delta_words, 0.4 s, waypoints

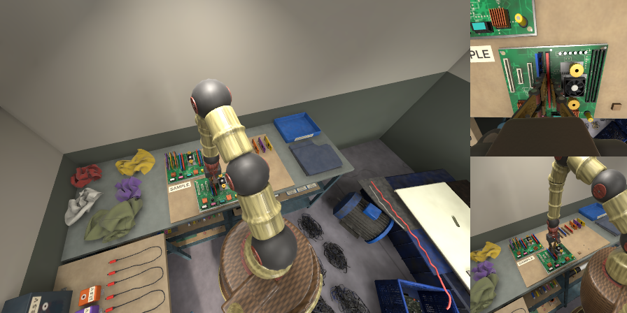R -130 980 504, -5 100 -2, 95 5 31, 8. Base. Camera 1044, 0 81 59, 100 0 0

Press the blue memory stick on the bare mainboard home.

R right 2 down 1 away 1 open 1 B500500500
